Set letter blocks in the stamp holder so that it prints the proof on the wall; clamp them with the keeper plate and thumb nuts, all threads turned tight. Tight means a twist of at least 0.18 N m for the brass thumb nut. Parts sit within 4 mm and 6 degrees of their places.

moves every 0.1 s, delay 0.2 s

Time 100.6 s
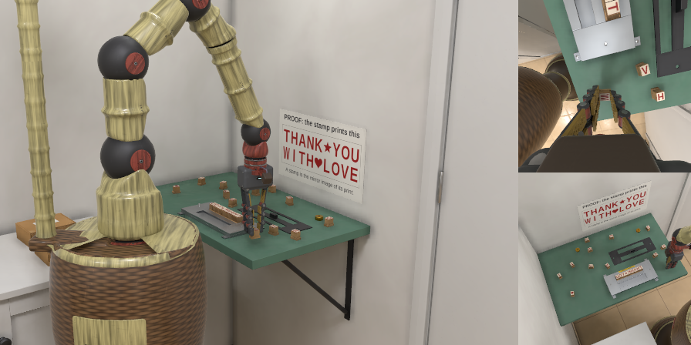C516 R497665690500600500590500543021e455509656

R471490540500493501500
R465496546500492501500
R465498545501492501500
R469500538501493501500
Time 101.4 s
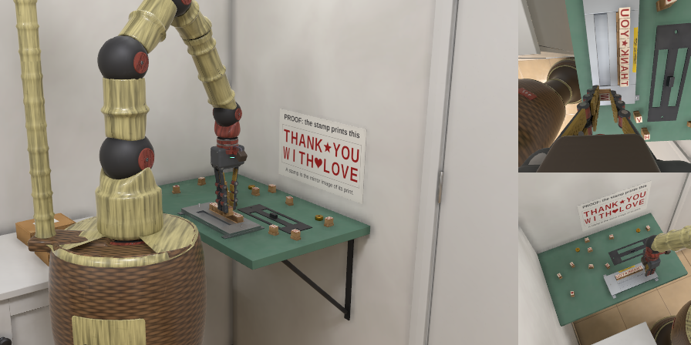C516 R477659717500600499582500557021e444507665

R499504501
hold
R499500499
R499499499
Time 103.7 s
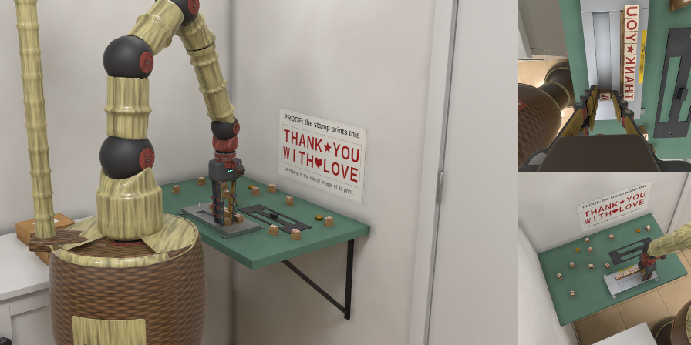C516 R475670720500600500581500559030e447513672

hold
hold
R500499499
hold
hold
R500498499
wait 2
R500489499
R499480501
R497476509500499500500
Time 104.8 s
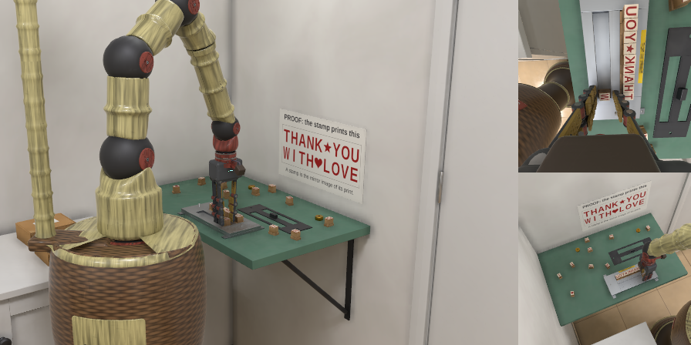C516 R476670720500600500581500559034e447513672

R494481519
R491488538500498500500
R487493553500497500500
R485497560500496500500
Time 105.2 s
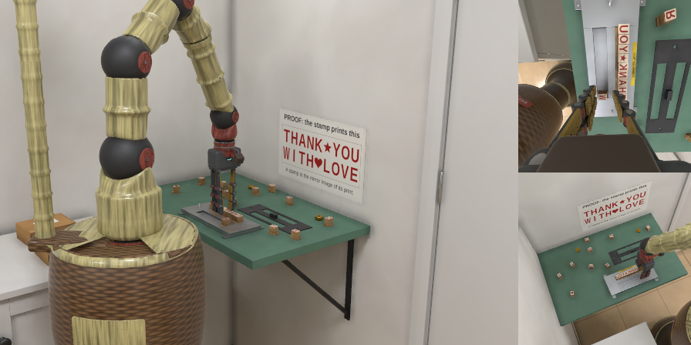C516 R474662726500600500580500560034e444510670

R485499560500496500500
R485499559501497500500
R485498559501497501500
R485498560501497501500
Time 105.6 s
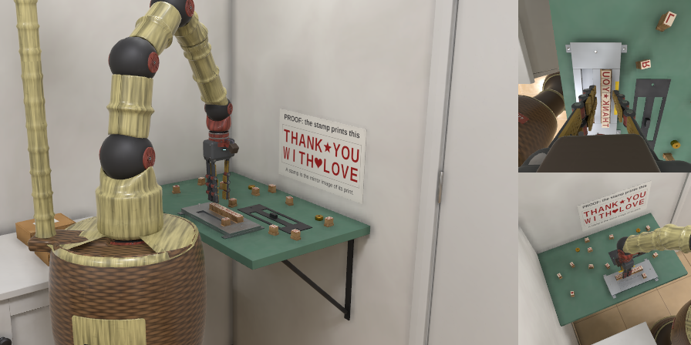C516 R469661751500600499577501564034e443515683

R485499560501496500500
R485500560501496500500
R485499560502497500500
R486499560502497500500
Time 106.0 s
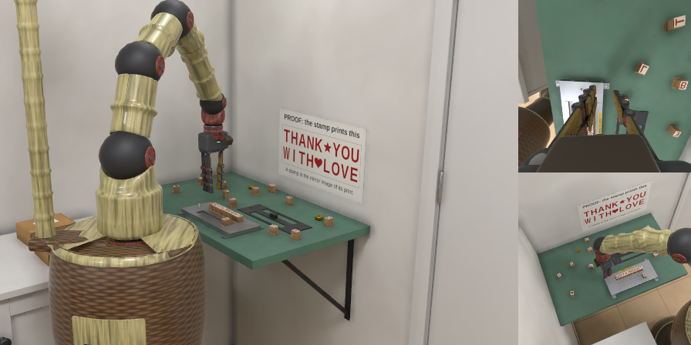C516 R463661776500600498574501567034e441523697

R486499559501497500500
R486499560501496500500
R485499560502496501500
R485499560502497501500
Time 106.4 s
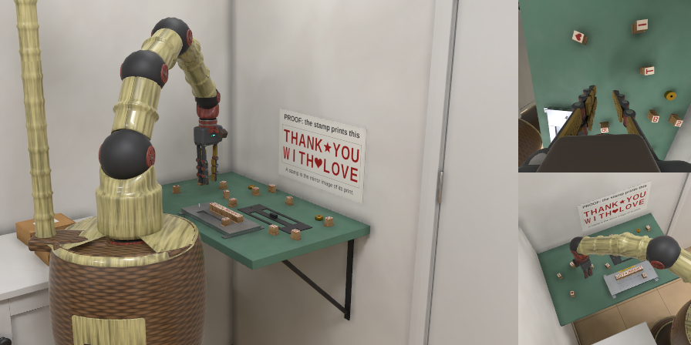C516 R457661801500600498571501570034e439536712

R486499557501497500500
R488500550501497500500
R491502539502498500500
R495504524502499500500
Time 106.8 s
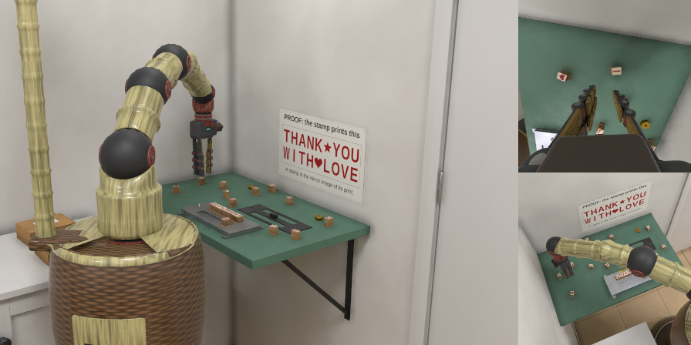C516 R452661823500600498568501574034e436555726

R498506512
R500508503
R500508499
R501505498
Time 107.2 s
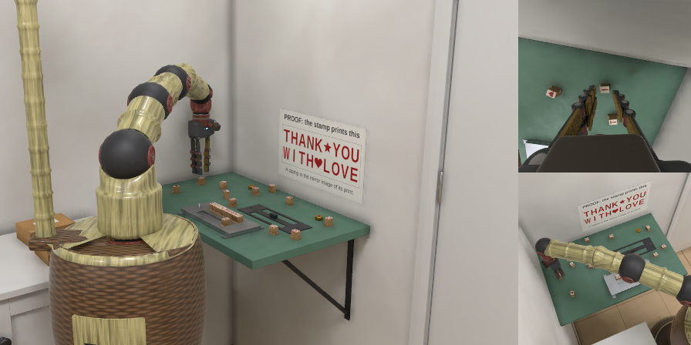C516 R450663836500600499566501575034e435571734

R501502498
hold
hold
hold
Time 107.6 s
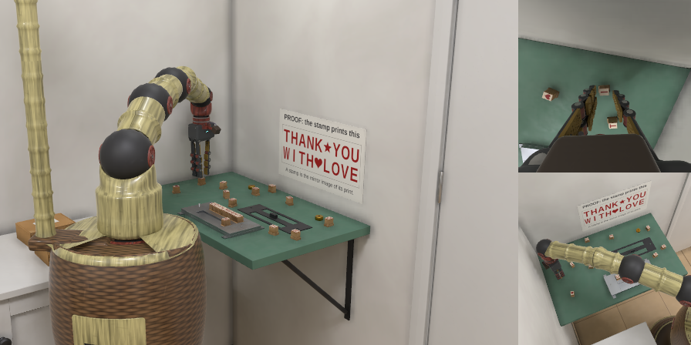C516 R450666836500600499566500575034e435573734

hold
hold
hold
R501498496
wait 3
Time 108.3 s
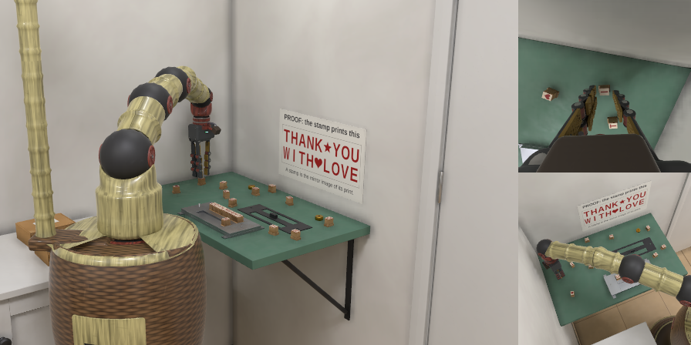C516 R450666835500600500566500575034e435572734

hold
R500504498
R499510498500501500500
R499512498
R500509498
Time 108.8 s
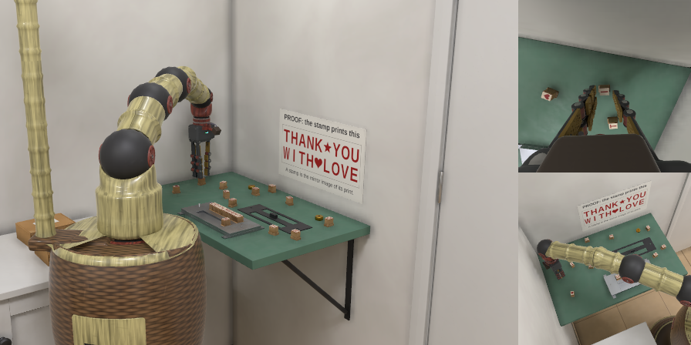C516 R450667835500600500566500575034e435572734

hold
R500500497
hold
hold
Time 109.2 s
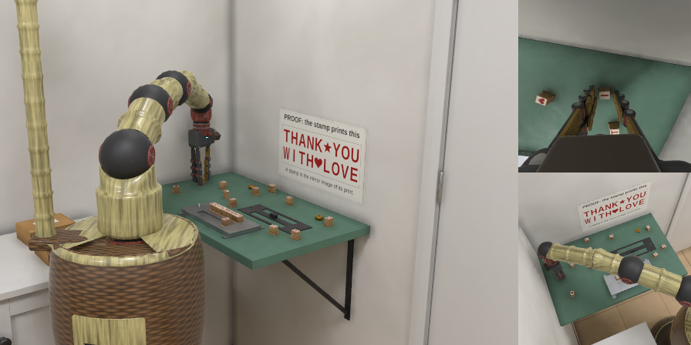C516 R450671835500600499567501574034e435575734

R500499498500500500476
hold
hold
hold
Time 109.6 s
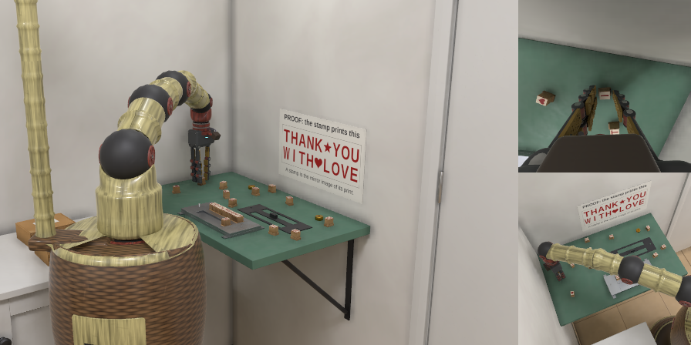C516 R449671835500600499567501574034e435575734

hold
hold
hold
hold
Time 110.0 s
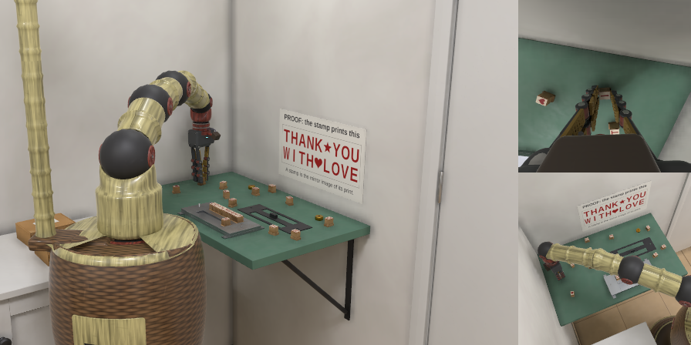C516 R449671835500600499567500574022e435575734

hold
hold
hold
hold
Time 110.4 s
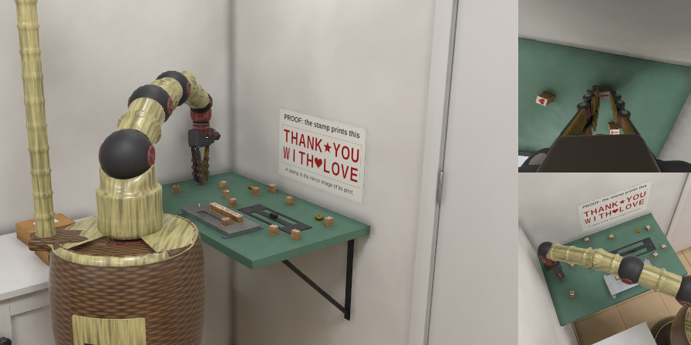C516 R449671835500600499567501574021e435575734

R501485498
R501472496501502500500
R503466488501509500500
R505473475500518500500
R508482463499530500500
R510490454499539500500
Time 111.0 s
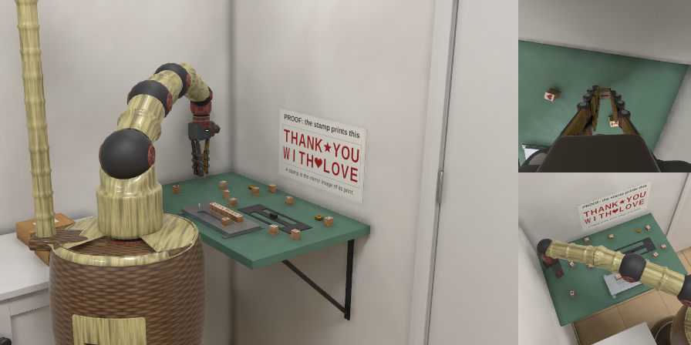C516 R450663834500600500571500571021e435567732

R512495446499546500500
R514497440499552500500
R515497435499556500500
R514498433499557501500
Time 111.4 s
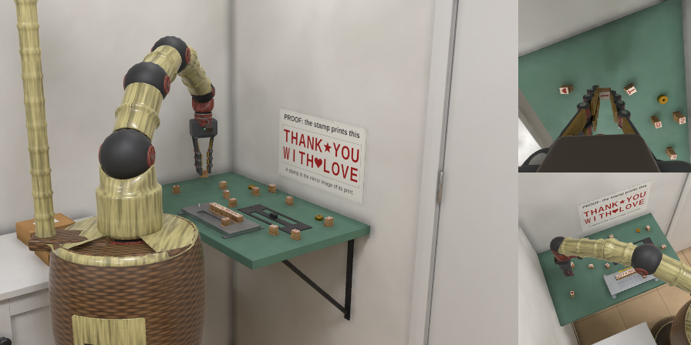C516 R453659819500600501594500535021e436547721

R515497433499557501500
R515497434499558500500
R515498433498558500500
R514498433498558500500
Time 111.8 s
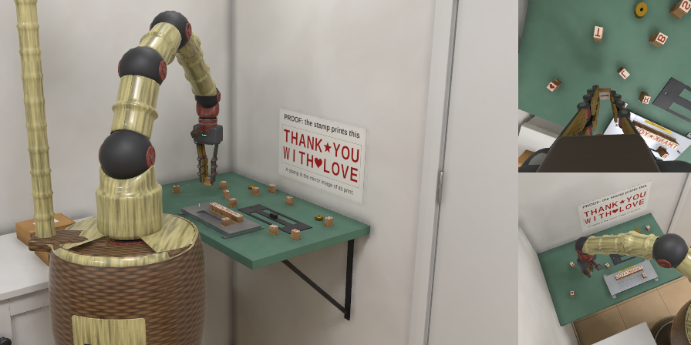C516 R459659790500600501586501449021e439529705

R514498434499558500500
R515498434499557500500
R515498434499557500500
R515498434499558500500
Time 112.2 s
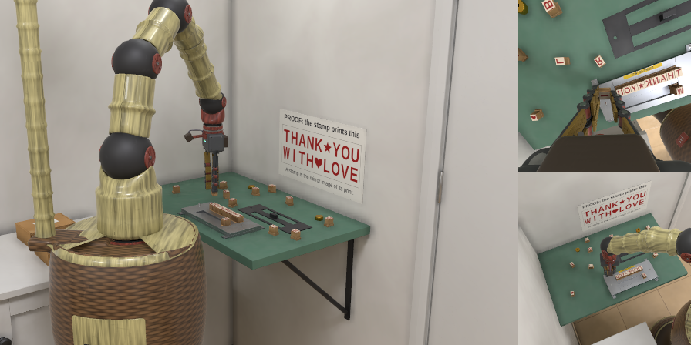C516 R465659763500600501521501402021e441518689

R513498439499554500500
R511499448498545500500
R508501462498533500500
R505503477499520500500
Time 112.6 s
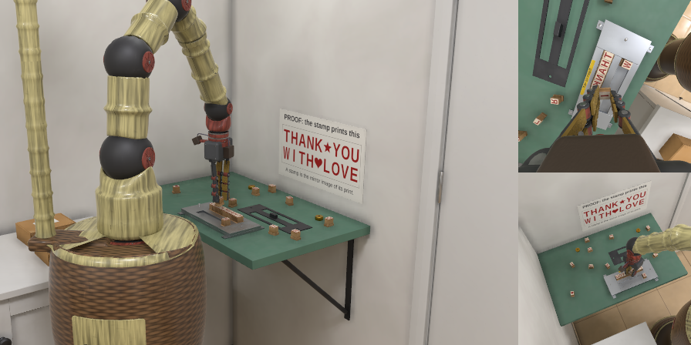C516 R470659736500600502444501417021e442510673

R503505489499510499500
R501505496499504499500
R500504498
hold
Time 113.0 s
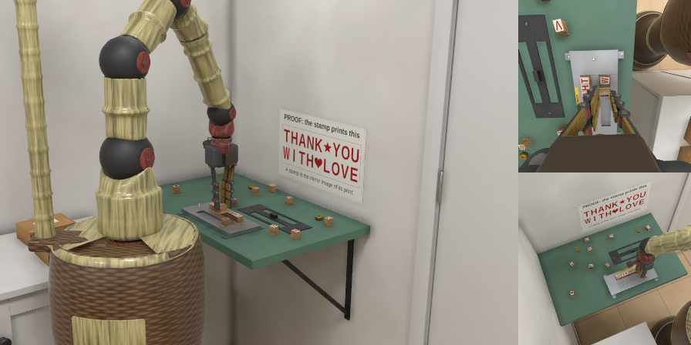C516 R473660725500600501420500440021e443509669

hold
R499499499
hold
hold
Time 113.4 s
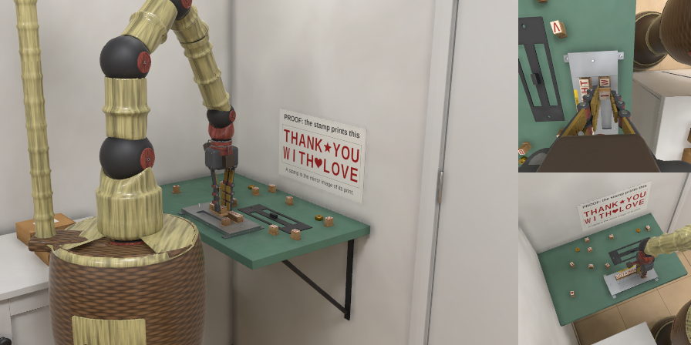C516 R473662725500600500419500441021e443509669

hold
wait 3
R499499500
hold
hold
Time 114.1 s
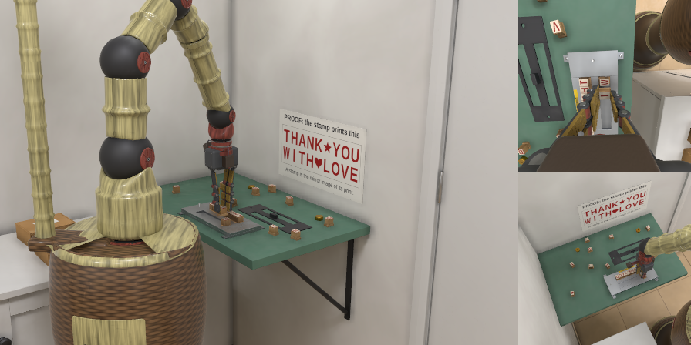C516 R473662725500600500419500441021e443509670

hold
R500504499
R500511499
R501514498
R501512498
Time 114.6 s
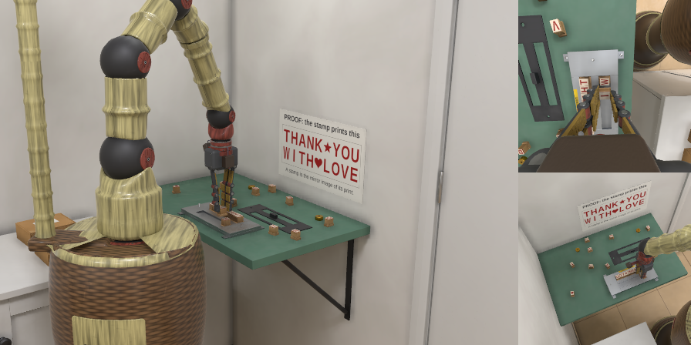C516 R472662725500600500419500441021e443510670

R501509497
R499506497
R499504498
R499502499
